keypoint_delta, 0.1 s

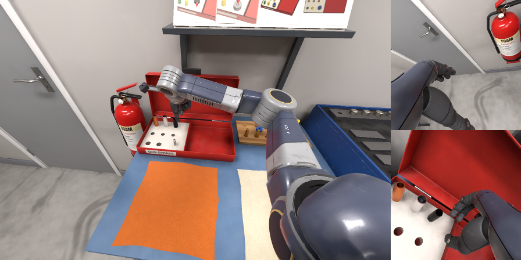R -74 385 520, 0 100 0, 11 0 99, 32, tips 15 24 124, 24 71 125, 6 70 125, -10 40 66, -21 39 59. L -479 174 207, 0 100 0, 41 0 -91, 96, tips 15 12 123, 21 -106 124, 4 -106 125, -13 -107 122, -28 -104 102. Base. Head -24 42. Camera 1351, 0 67 74, 100 0 0

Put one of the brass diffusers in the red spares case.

R532492478500501495501501504t500500500i500499500m500500500r500500500l500500501 L501500500499499500499499500 B500500500
